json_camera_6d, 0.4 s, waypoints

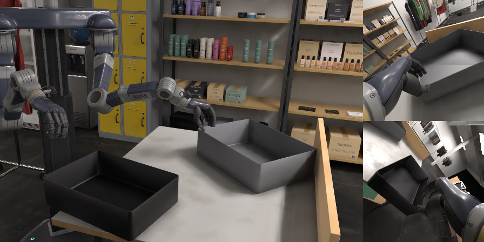R -422 51 1204, 10 100 -1, 89 -9 -44, 32, tips 15 23 125, 21 69 125, 4 70 126, -12 71 121, -27 72 109. L 108 20 1472, 32 92 22, -84 38 -39, 31, tips 15 -24 125, 21 -70 125, 4 -70 125, -12 -70 122, -28 -73 109. Camera 654, 3 -94 -33
{"right": {"position": [-0.422, 0.051, 1.204], "rotation": [0.439, -0.037, 0.898, 0.893, -0.092, -0.440], "gripper": 0.032, "thumb": [0.015, 0.023, 0.125], "index": [0.021, 0.069, 0.125], "middle": [0.004, 0.070, 0.126], "ring": [-0.012, 0.071, 0.121], "little": [-0.027, 0.072, 0.109]}, "left": {"position": [0.108, 0.020, 1.472], "rotation": [0.446, 0.057, -0.893, -0.836, 0.382, -0.393], "gripper": 0.031, "thumb": [0.015, -0.024, 0.125], "index": [0.021, -0.070, 0.125], "middle": [0.004, -0.070, 0.125], "ring": [-0.012, -0.070, 0.122], "little": [-0.028, -0.073, 0.109]}}

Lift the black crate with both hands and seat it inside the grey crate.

{"right": {"position": [-0.422, 0.050, 1.204], "rotation": [0.439, -0.037, 0.898, 0.893, -0.093, -0.440], "gripper": 0.031, "thumb": [0.015, 0.023, 0.125], "index": [0.021, 0.069, 0.125], "middle": [0.003, 0.070, 0.125], "ring": [-0.013, 0.070, 0.122], "little": [-0.027, 0.072, 0.110]}, "left": {"position": [0.107, 0.070, 1.490], "rotation": [0.445, 0.062, -0.894, -0.835, 0.389, -0.389], "gripper": 0.031, "thumb": [0.015, -0.024, 0.125], "index": [0.021, -0.070, 0.125], "middle": [0.004, -0.070, 0.125], "ring": [-0.012, -0.070, 0.122], "little": [-0.027, -0.073, 0.109]}}
